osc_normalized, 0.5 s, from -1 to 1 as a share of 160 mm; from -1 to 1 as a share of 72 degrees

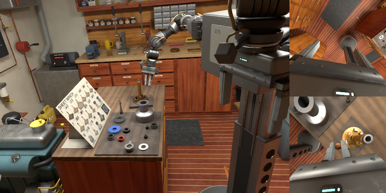R 250 -615 168, 33 19 -93, 49 -87 0, 20. L 466 428 543, 0 0 -100, 0 -100 0, 110. Base. Camera 772 694 771, -31 -84 -44, -92 39 -9

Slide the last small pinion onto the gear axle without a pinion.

[-0.003, -0.482, -0.322, -0.001, 0.003, 0.270, 0.77, 0.000, 0.000, 0.000, 0.000, 0.000, 0.000, -1.00, 0.000, 0.000, 0.000]
